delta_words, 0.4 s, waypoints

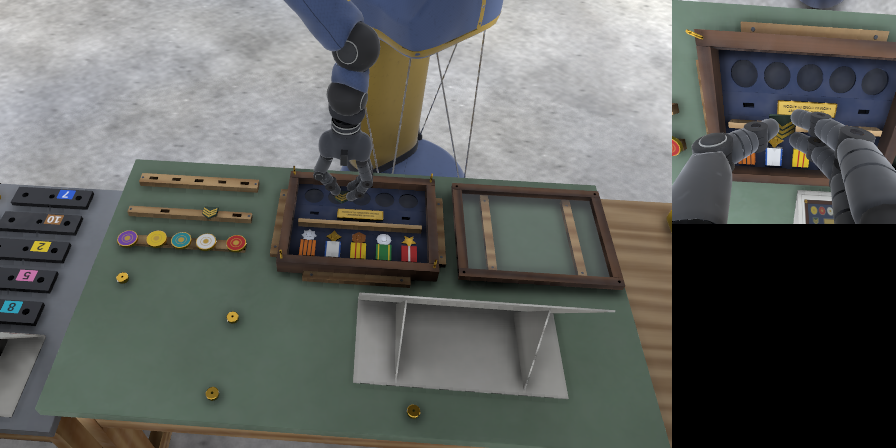R 26 979 898, -1 100 0, 100 1 -7, 13, tips 0 -18 177, 15 18 179, -15 18 178. Base. Camera 1094, 1 78 63, 100 -1 0

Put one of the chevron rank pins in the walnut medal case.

R right 133 down 15 near 4 tipright 1 close 13t500525488i500481491m500482492 B500500500
